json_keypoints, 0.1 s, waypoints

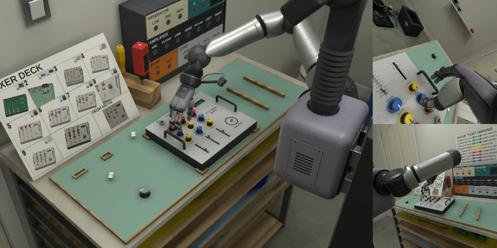R 451 -57 109, 0 0 -100, 4 100 0, 46, tips 12 10 104, 20 69 105, 5 69 106, -8 34 55. Base. Camera -123 820 970, 42 -65 -64, -84 -54 0
{"arm": {"points": [451.4, -57.0, 229.2, 449.5, -90.0, 109.2, 452.4, -24.1, 109.2], "thumb": [12.3, 10.2, 104.4], "index": [20.0, 68.5, 105.3], "middle": [5.1, 68.7, 105.7], "ring": [-8.1, 34.1, 55.3]}, "base": [0.0, 0.0, 0.000]}

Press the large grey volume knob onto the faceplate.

{"arm": {"points": [446.6, -12.6, 229.2, 449.4, -45.4, 109.2, 442.8, 20.2, 109.2], "thumb": [12.4, 9.9, 104.4], "index": [20.0, 68.8, 105.3], "middle": [5.1, 68.8, 105.6], "ring": [-8.1, 34.1, 55.4]}, "base": [0.1, 0.1, 0.000]}
